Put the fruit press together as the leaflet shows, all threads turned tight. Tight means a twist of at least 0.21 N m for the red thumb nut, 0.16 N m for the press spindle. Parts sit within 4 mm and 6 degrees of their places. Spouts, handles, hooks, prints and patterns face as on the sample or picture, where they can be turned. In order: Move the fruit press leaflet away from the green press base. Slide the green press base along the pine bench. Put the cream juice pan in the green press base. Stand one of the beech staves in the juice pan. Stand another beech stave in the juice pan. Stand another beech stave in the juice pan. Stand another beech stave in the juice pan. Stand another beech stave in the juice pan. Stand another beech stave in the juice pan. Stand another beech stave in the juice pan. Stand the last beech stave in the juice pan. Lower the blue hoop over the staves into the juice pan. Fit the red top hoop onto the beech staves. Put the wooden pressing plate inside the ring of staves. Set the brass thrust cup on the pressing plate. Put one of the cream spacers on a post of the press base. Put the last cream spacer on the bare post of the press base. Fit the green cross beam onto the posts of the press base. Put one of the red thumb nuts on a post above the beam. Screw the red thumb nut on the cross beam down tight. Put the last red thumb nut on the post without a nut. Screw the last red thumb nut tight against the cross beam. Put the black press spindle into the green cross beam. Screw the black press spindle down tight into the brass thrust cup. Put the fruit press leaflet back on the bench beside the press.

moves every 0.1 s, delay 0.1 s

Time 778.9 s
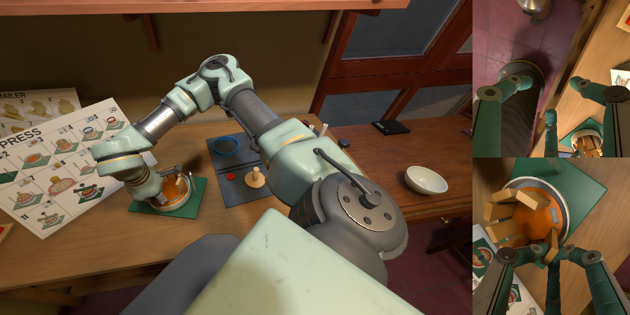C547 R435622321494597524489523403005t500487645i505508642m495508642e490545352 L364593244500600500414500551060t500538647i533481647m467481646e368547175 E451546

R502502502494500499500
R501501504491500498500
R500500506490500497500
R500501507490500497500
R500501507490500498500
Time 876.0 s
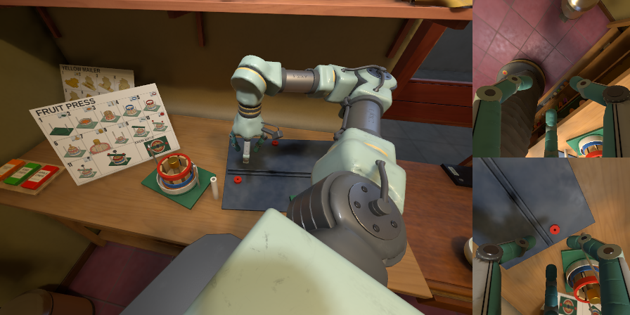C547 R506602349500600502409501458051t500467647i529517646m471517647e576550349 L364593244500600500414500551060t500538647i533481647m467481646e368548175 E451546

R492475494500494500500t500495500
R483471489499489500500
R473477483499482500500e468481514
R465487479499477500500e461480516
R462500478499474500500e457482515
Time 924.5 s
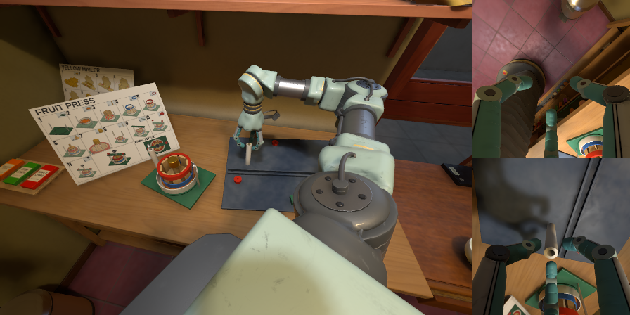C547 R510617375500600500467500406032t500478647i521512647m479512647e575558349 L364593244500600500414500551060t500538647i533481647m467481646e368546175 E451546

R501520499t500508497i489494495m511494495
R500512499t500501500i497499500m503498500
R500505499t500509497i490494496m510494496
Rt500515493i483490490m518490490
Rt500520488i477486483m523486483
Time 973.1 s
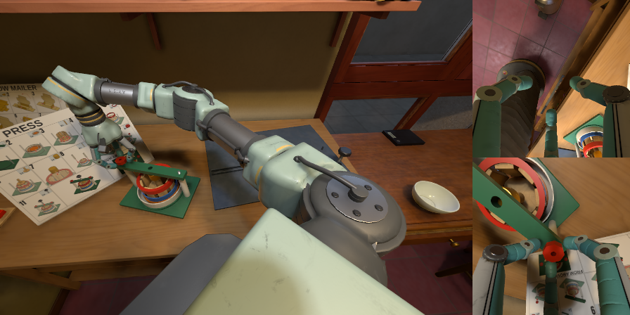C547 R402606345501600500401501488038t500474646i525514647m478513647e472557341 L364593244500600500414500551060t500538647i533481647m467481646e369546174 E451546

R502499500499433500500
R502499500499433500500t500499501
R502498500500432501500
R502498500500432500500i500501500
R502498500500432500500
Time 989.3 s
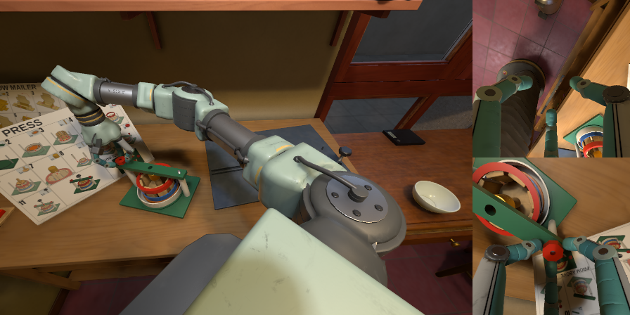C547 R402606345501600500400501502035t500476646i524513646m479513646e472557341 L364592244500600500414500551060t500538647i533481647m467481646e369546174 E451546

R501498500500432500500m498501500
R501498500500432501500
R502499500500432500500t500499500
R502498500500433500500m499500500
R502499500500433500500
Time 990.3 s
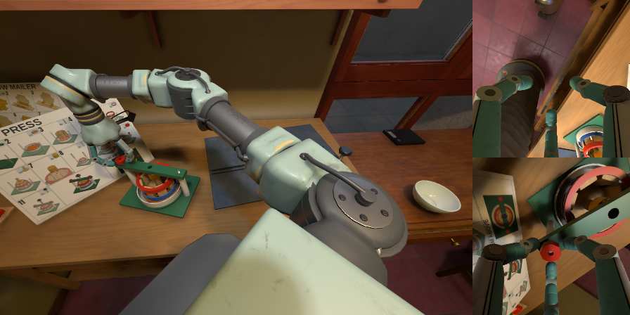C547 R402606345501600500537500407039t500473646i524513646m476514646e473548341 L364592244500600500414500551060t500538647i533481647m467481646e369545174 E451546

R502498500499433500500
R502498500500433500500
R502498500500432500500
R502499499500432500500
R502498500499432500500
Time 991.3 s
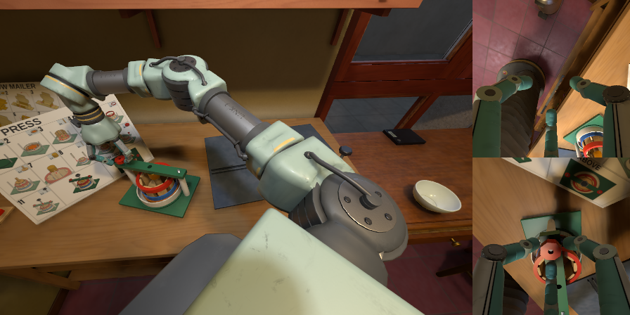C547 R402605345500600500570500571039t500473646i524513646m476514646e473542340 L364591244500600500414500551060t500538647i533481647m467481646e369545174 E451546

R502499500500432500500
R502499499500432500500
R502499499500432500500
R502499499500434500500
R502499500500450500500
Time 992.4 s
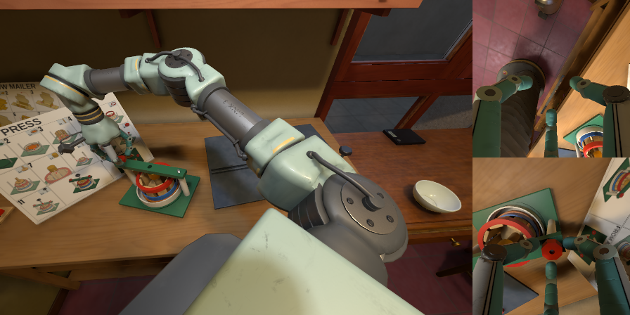C547 R402605345500600500447500585039t500473646i524513646m476514646e473539340 L364591244500600500414500551060t500538647i533481647m467481646e369545175 E451546

Rt500501500i497499499m503498499
R502498500500505500500t500506498i491496497m508495497e497506499
R502499500500524500500t500508496i487493493m511494494
R502499500500546500500t500508497i488494495m510495496
R503499500500563500500t500504499i491495496m507496497
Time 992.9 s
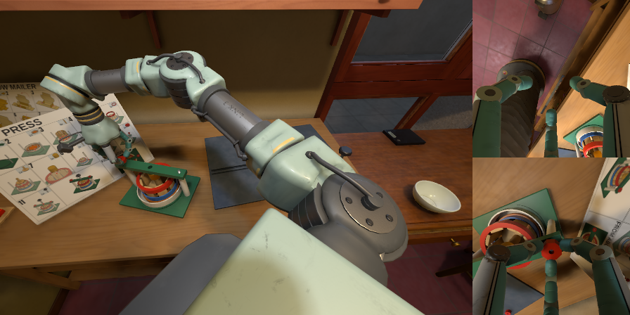C547 R402606345501600500459500591026t500479645i520510646m483510645e473540340 L364592244500600500414500551060t500538647i533481647m467481646e369546174 E451546

R503499500500570500500t500505499i490495496m507496497
R503499500500572501500t500506498i488495495m509495496
R502499500500572501500t500508497i486494494m510494495
R502499500500572500500t500509496i485494493m512493494
R502499500500571500500
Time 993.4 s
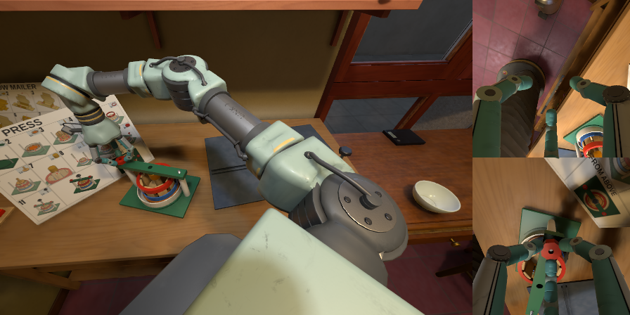C547 R402606346500600500555500583026t500478645i519510646m483509645e473542341 L364592244500600500414500551060t500538647i533481647m467481646e369546175 E451546

R502499500500571500500
R503499500501572500500t500509496e498511500
R503499500501572500500
R503499500501572500500
R503499500500572500500
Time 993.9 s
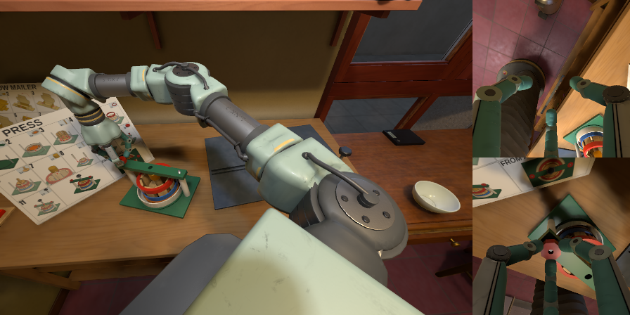C547 R402606345500600500600500494025t500479645i519510645m483509645e473545341 L364593244500600500414500551060t500538647i533481647m467481646e369546175 E451546

R503499500500572500500
R503499500500572500500
R503499501500571500500
R503499500500571500500
R503499500500572500500
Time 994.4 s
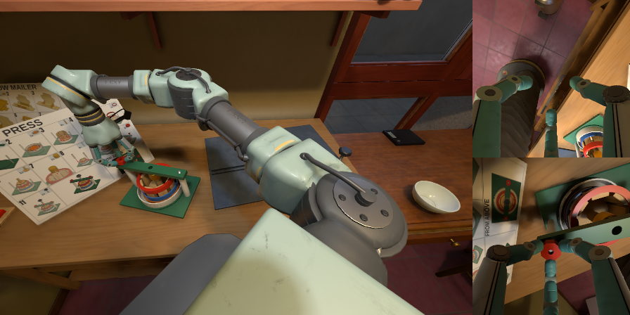C547 R402606345500600500545500411025t500479645i518510645m482509645e473548341 L364593244500600500414500551060t500538647i533481647m467481646e369546175 E451546

R503499500500572499500
R503499500500572499500e496513496
R503499500500572500500
R503499500500572500500i488493494m514494493
R503499500500572500500
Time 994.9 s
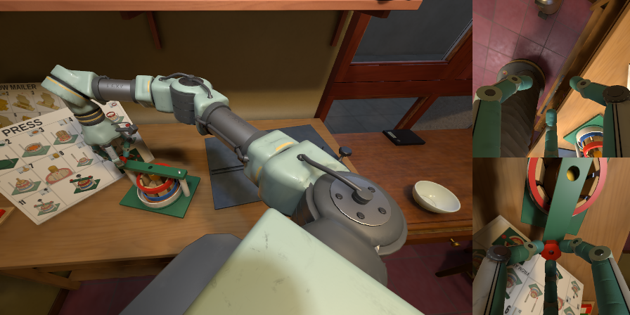C547 R402606345500600500445500416025t500480645i518511645m482510645e473552341 L364592244500600500414500551060t500538647i533481647m467481646e369546175 E451546

R503500500500571500500
R503500500500571500500i487493493
R503500500500572500500t500507497i486493493
R503500500500572500500i485494493m513491493
R503500500500568500500i484495493
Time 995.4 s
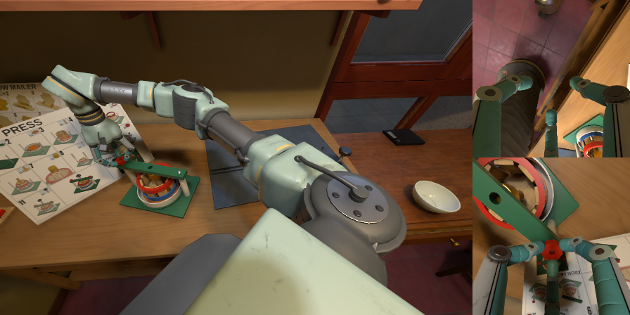C547 R402606346500600500400500505025t500481644i520509646m484513645e473556341 L364592244500600500414500551060t500538647i533481647m467481646e369546175 E451546

R503500500500549500500i483496493m511489494
Ri482497493m509487494
hold
R502499500500500500500i482498492m506486494
Rt500505498i484499494m503486496
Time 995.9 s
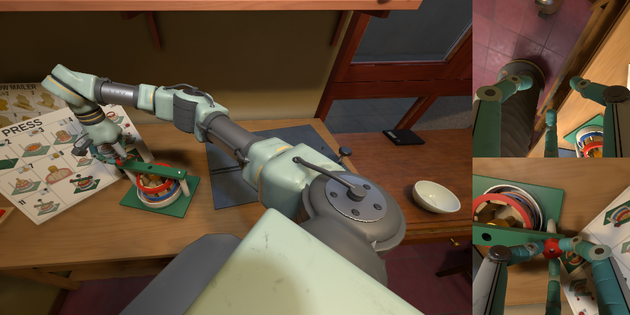C547 R402606346500600500417500555024t500481644i520509646m487514644e472559341 L364592244500600500414500551060t500538647i533481647m467481646e369546175 E451546

Rt500501500i491502498m498490499
Rt500497502i499498500m499499501
Rt500498501i498498499m501499500
R502499500500500500500i497497498m503499499
Rt500499500i495496498m504499499
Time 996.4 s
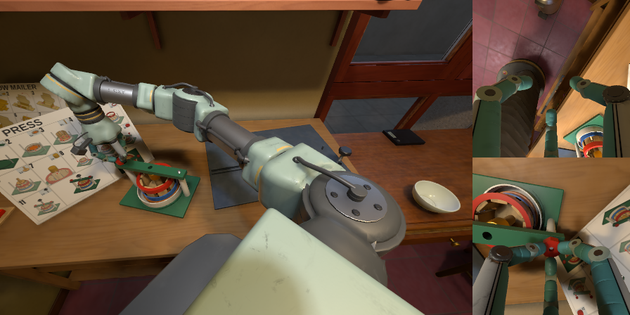C547 R402605346500600501416499555019t500483643i516510644m486508644e472558341 L364592244500600500414500551060t500538647i533481647m467481646e369546175 E451546

Rt500501500i494496497m505498498
Rt500502499i493495496m505498497
Rt500503499i492495496m506497497
R502499500500500500500t500503498i491494495m507497496
Rt500504499i490494495m508496496
Rt500504498m509496495
hold
Rm508496496
R503501499500499500500t500499500i495497497m503499498
R503502499500493500500t500493502i504502501m495504502
R503502499500476500500t500489503i508505502m490507503
R503502499500458500500t500488504i510505503m489508504
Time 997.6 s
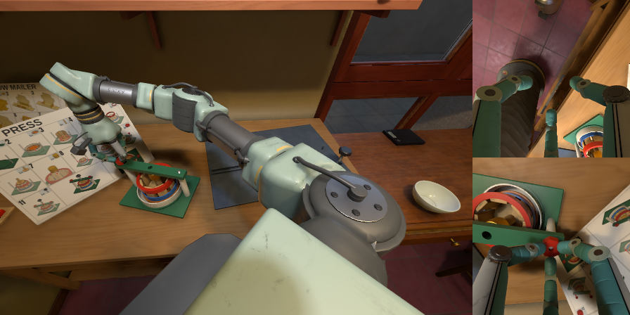C547 R402605346500600501415499553019t500483643i516510644m486507643e472558341 L364592244500600500414500551060t500538647i533481647m467481646e369546174 E451546

R502502499500445500500t500493502i510504503
R502500499500441500500t500498501m497502501
R502498500500440500500i501500500
R502497500500446500500t500501500i499499500
R502498500500463500500
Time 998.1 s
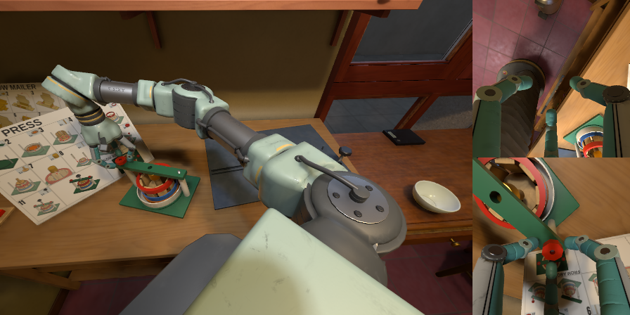C547 R402606346500600500401500485042t500471647i526515647m475515647e473555341 L364592244500600500414500551060t500538647i533481647m467481646e369546174 E451546

hold
hold
hold
hold
Rt500506500i494497500m505497500
R502499499i491495500
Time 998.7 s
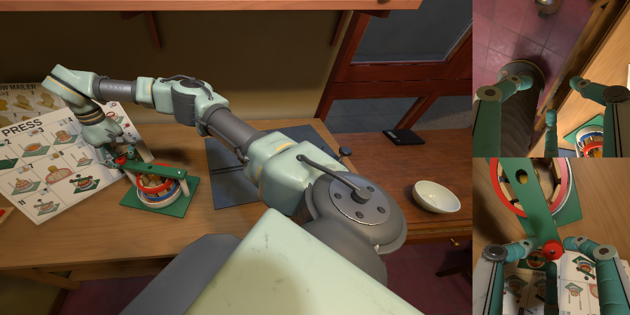C547 R402606346500600500411500454040t500472647i525514647m475515647e473554341 L364592244500600500414500551060t500538647i533481647m467481646e369546174 E451546

Rt500506500i495497500m505497500
R502499499500504500500t500506500i499500500m505496500
R502499500500521500500t500503500i497499499m503498499
R502499500500542500500t500503498i492496497m506496497
R502500500500557500500t500506496i487493494m510493494
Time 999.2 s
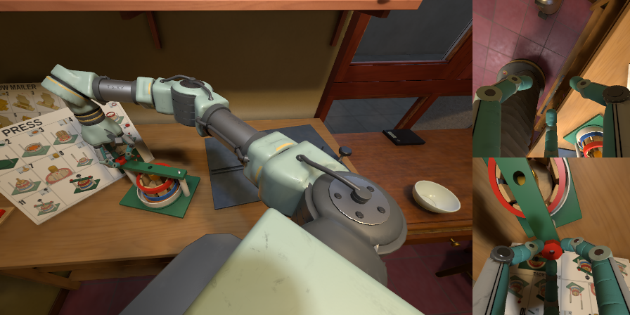C547 R402606346500600500409500459029t500480647i521512647m480512648e473554341 L364592244500600500414500551060t500538647i533481647m467481646e369546175 E451546

R503499499500563500500t500508496i486492494m512491494
R502499499500564501500i485494494m510493495
R502499500500562501500t500510496i483497493m510491495e495518495
R502499501500545500500t500510496i481500493m511486493
Rt500511495i479502492m511483492
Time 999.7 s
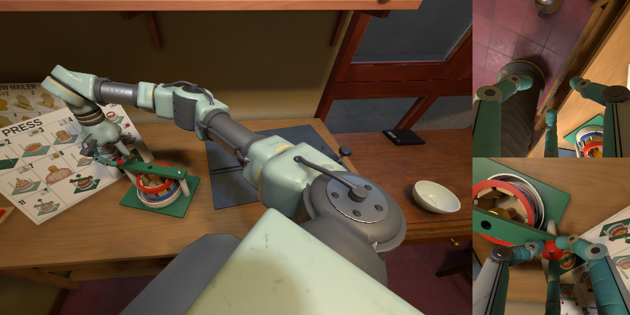C547 R402606345500600500410500543025t500481646i520503646m484515646e472558341 L364592244500600500414500551060t500538647i533481647m467481646e369546175 E451546

R502499500500488500500i478503492m511482492e499494499
Ri478504492m510481492
hold
hold
hold
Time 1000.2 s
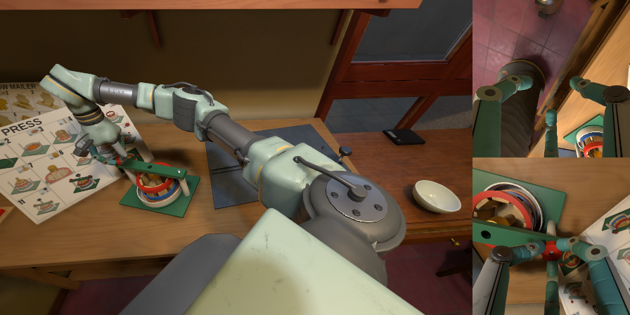C547 R402605345500600500412500547024t500482645i518506646m481513647e472558341 L364592244500600500414500551060t500538647i533481647m467481646e369545175 E451546

Rt500506498i490499496m508492496
R503499502500496500500t500501500i499500500m501499500
R503499502500480500500t500499500i501501500m499501500
R503499502500461500500t500497500i502502500m498501500
R502499501500447500500t500496500i502502500m497501500
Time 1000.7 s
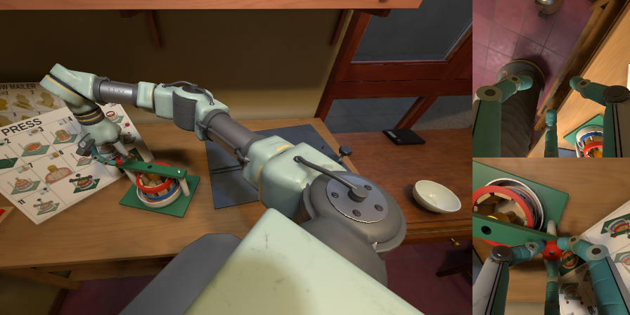C547 R402605345500600500407500537027t500480646i520507647m480514647e472557341 L364592244500600500414500551060t500538647i533481647m467481646e369545175 E451546

R502499500500441500500t500494500i505504500m495502500
R501498500500440500500t500495500i504505499m497501500
R502498499500444500500t500496500i503505499
R502498499500460501500i501503500m499499500
hold
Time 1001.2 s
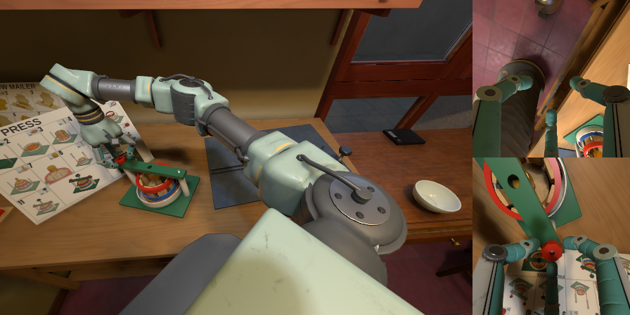C547 R402605345500600500410500456039t500473646i525513646m476515647e473553341 L364592244500600500414500551060t500538647i533481647m467481646e369545174 E451546

R502499500500493500500
Ri499500500
hold
hold
R502499500t500503501i496498500m504497500
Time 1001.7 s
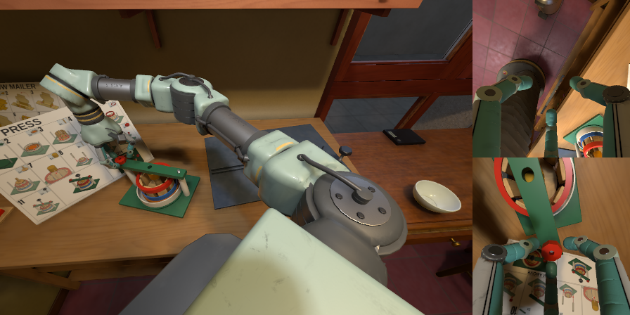C547 R402605345500600500416500446040t500473646i524514647m476514647e473552341 L364592244500600500414500551060t500538647i533481647m467481646e369545174 E451546

Rt500510501i491495500m505497500
hold
R502499500500504501500t500506500i495497500m505497500
R502499500500521501500i499499499m502499499
R502500500500542501500t500507496i492495496m508495496
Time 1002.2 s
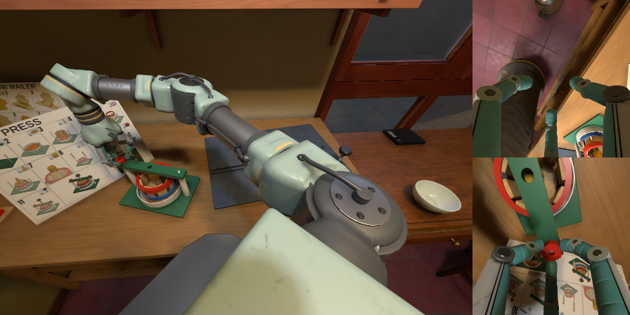C547 R402605345500600500414500448028t500479648i519511648m480512648e473552341 L364592244500600500414500551060t500538647i533481647m467481646e369545174 E451546

R502500499500557500500t500512494i485492492m513492493
R502499500500563500500t500515493i480492490m517489491e494513495 Le499501503
R501499500500564500500t500513494i480495491m515486491
R501499500499562500500i478500491m512482491
R502499500500487500500i476504491m509479492
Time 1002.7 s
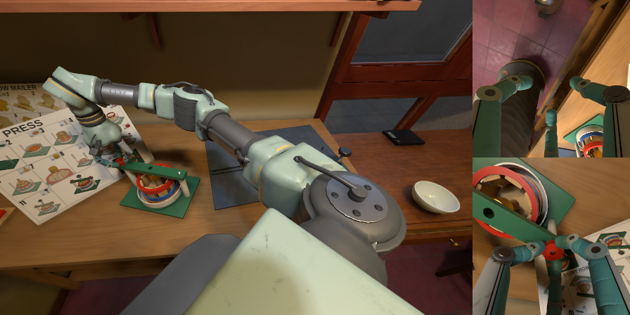C547 R402607345500600501404500526025t500482646i521502646m486517646e473558341 L364593244500600500414500551060t500538647i533481647m467481646e369547175 E451546

Ri475506491m507478492
R502498500i475507491m507476491
hold
Ri480501492m513482491
R502499503500502501500t501517492i475497488m522479486
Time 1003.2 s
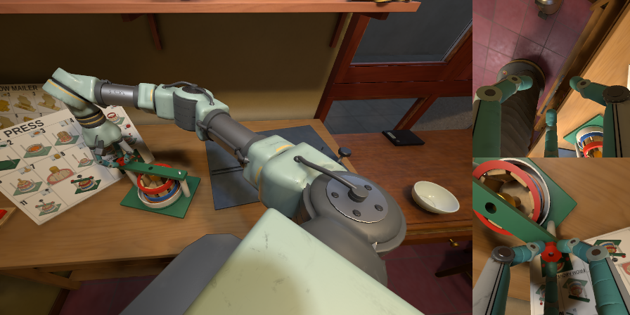C547 R402607345500600501400500505024t500482646i517508646m479512647e473557342 L364593244500600500414500551060t500538647i533481647m467481646e369547175 E451546

R502499503500508501500t500526485i466491478m532474475
R502499503500513500500t500528483i464490475m534473472
R502499503500517500500
R502498502500518500500t500526484i463492476m531472474
R502498502500519500500i463494476m529471474
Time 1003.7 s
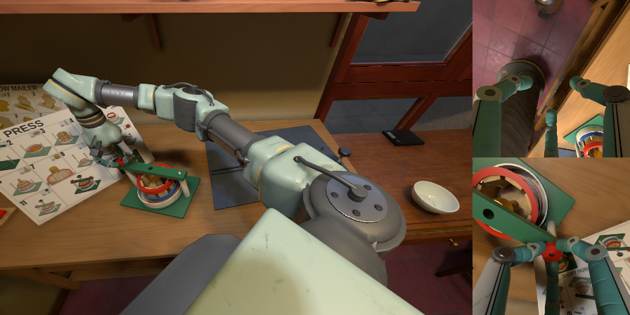C547 R402607345500600500402500518023t500483646i518505645m482514646e472558341 L364593244500600500414500551060t500538647i533481647m467481646e369547175 E451546

R502498502500518500500t501526485i462496477
R502499500500498500500t501525485m527468474
hold
Rt501525485i461498476
hold
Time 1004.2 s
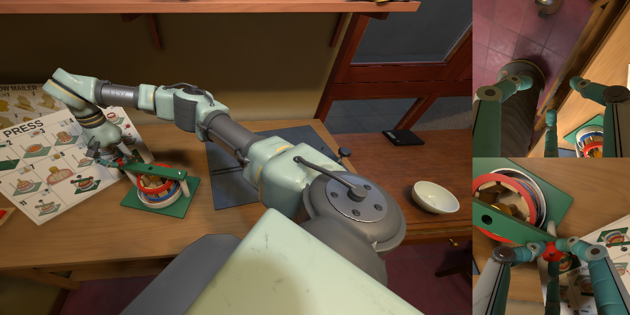C547 R402607345500600500403500523023t500483646i517506646m482514646e473558341 L364593244500600500414500551060t500538647i533481647m467481646e369547175 E451546

Rt501525485i462498476m527468474
Rt501519490i469496483m525475481
Rt500507497i490498496m509491496
Rt500499500i501500500m500501500
Rt500498500i501501500m498501500
R502498500t500497500i502502500m497501500
R501492499t500496500i502503500m496501500
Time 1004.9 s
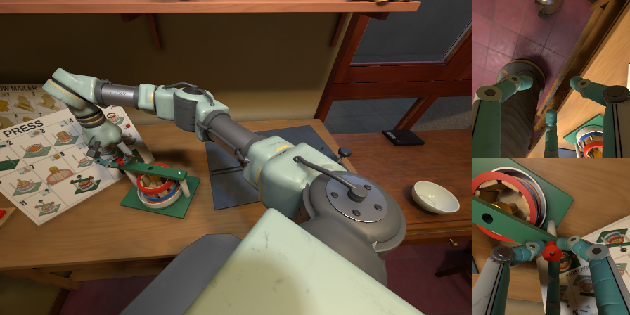C547 R402607345500600500403500523027t500481646i520506646m481516647e473558341 L364593244500600500414500551060t500538647i533481647m467481646e369547175 E451546

R502483500t500487500i510510500m488504500
R507471503500498500500t500479500i519516499m482507500
R516465508500496500500i515512500m487505500
R529470516500492501500i509507500m493502500
R541482524500489501500i502502501
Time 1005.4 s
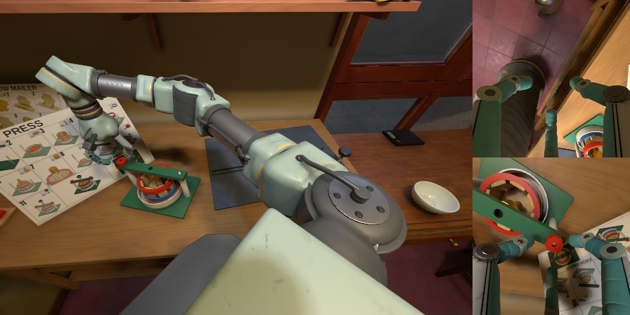C547 R404600346500600501402500522064t500461646i535519646m465521647e474553342 L364593244500600500414500551060t500538647i533481647m467481646e369547174 E451546

R553498532500486500500
R560508536500484500500
R565515539499482499500
R567518539499482500500
R567518540500482499500
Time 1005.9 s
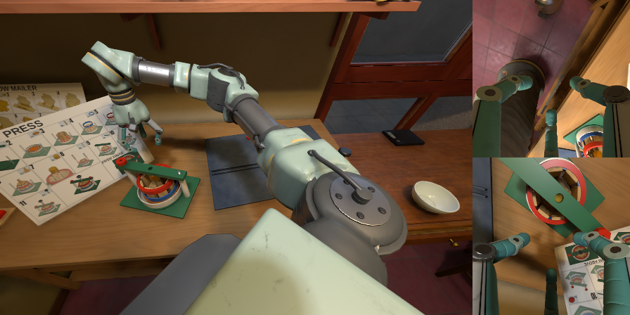C547 R424598359499600501400499502069t500458646i537521647m464521647e494552354 L364593244500600500414500551060t500538647i533481647m467481646e369547174 E451546

R567517540500482500500
R567515541500481500500
R568514541500481500500
R568513541500481500500
R567511541500481499500
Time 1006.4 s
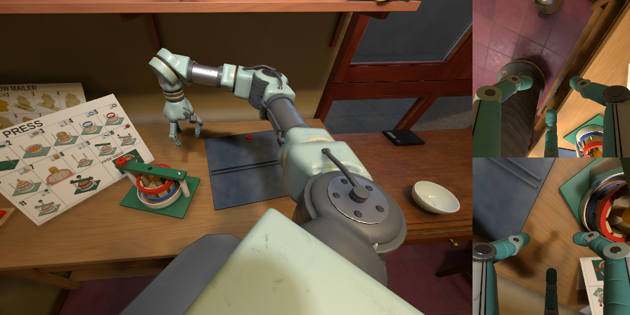C547 R452606376499600500403499475069t500458646i537521647m464521647e521555361 L364593244500600500414500551060t500538647i533481647m467481646e368547174 E451546

R567510542500481499500
R566508542500481500500
R567506543501481500500
R567506543501481500500
R567509543501481500500
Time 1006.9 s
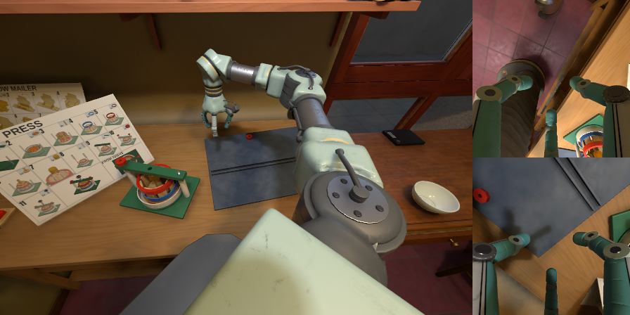C547 R480611394499600499414499449069t500458646i537521647m464521647e543555360 L364593244500600500414500551060t500538647i533481647m467481646e368547174 E451546

R565514541500482500500
R559524537500483500500
R552532532501485499500
R542539525501488499500
R532541519501491499500
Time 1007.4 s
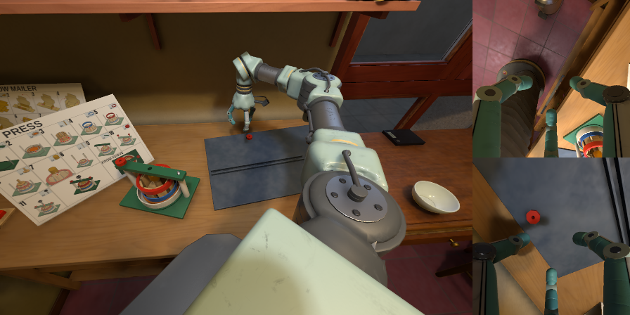C547 R506619412499600499430499429069t500458646i537521647m464521647e553557358 L364593244500600500414500551060t500538647i533481647m467481646e368547174 E451546

R519535511501494500500
R509526505
R503514501
hold
hold
